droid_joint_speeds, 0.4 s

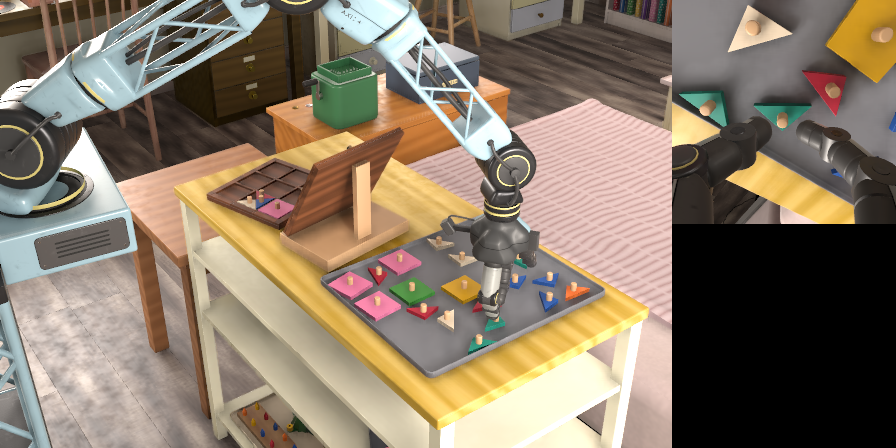R joints 28 55 7 88 -11 38 -56, 738 -297 54, 0 -1 -100, 76 65 0, 20, tips 0 -23 176, 30 126 156, 0 21 178, -30 126 156. Torso joints 575. Base. Camera -34 -1352 983, 35 79 -51, 90 -43 -4

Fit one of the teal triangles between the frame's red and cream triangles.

[-0.01, 0.05, -0.01, -0.02, 0.00, -0.04, 0.01, 0.87, 0.000, 0.000, 0.000, 0.000, 0.000, 0.000, 0.000, 0.000, 0.000, 0.000, 0.000, 0.000, 0.000, 0.000, 0.000, 0.000]
